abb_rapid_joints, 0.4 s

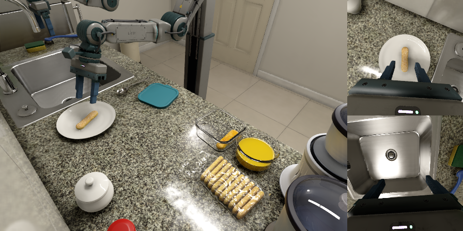R joints 48 0 68 0 -116 0, 725 -240 174, 0 0 -100, 0 -100 0, 110. L joints 43 -1 60 -9 -78 18, 812 257 96, 42 13 -90, 31 -95 0, 52. Torso joints 916. Camera 1007 868 526, -53 -52 -67, -71 71 1
T_ROB_R: MoveAbsJ [47.9,0.0,68.1,0.0,-115.8,0.0], vmax, fine, tool0;
T_ROB_R: g_MoveTo 110.0;
T_ROB_L: MoveAbsJ [43.3,-1.0,60.2,-8.9,-78.4,18.3], vmax, fine, tool0;
T_ROB_L: g_MoveTo 52.2;
Set_torso [916.1];

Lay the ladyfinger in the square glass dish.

T_ROB_R: MoveAbsJ [47.9,0.0,68.2,0.0,-115.8,0.0], vmax, fine, tool0;
T_ROB_L: MoveAbsJ [46.2,-1.0,45.2,-11.0,-67.1,23.4], vmax, fine, tool0;
T_ROB_L: g_MoveTo 47.7;
